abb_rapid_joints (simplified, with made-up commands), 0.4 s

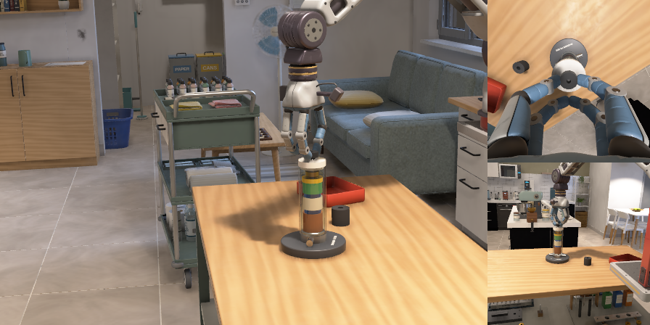R joints -26 46 77 0 57 -24, 806 297 214, 0 0 -100, 64 77 0, 20, tips 19 -18 146, 18 18 146, -18 6 142, -18 -6 142. Torso joints 536. Camera 1114 1885 572, -11 -97 -23, -99 12 -3
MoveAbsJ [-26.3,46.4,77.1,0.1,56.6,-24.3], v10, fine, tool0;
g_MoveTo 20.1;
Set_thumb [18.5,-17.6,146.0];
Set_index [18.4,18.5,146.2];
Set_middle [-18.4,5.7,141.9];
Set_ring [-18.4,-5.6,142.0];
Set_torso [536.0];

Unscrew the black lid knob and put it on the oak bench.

MoveAbsJ [-27.5,47.7,74.4,0.0,57.9,-79.4], v50, fine, tool0;
g_MoveTo 5.1;
Set_thumb [18.5,-2.7,139.9];
Set_index [18.4,-5.3,136.1];
Set_middle [-18.4,-4.4,136.5];
Set_ring [-18.4,4.5,136.6];
